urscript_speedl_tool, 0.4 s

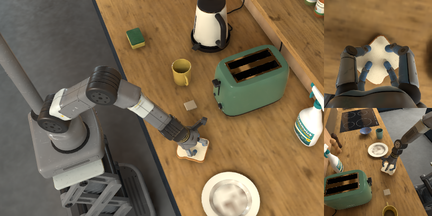R 18 1263 653, 36 91 20, -21 29 -93, 46, tips 0 -29 123, 30 0 123, 0 30 123, -30 0 123. Camera 1294, -7 84 54, 100 9 0

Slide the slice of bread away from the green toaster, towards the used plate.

speedl(in_tool([-0.078, 0.164, -0.073, 0.00, 0.00, 0.00]), a=5)
rq_move(162)
set_thumb([0.000, 0.000, 0.000])
set_index([0.000, 0.000, 0.000])
set_middle([0.000, 0.000, 0.000])
set_ring([0.000, 0.000, 0.000])
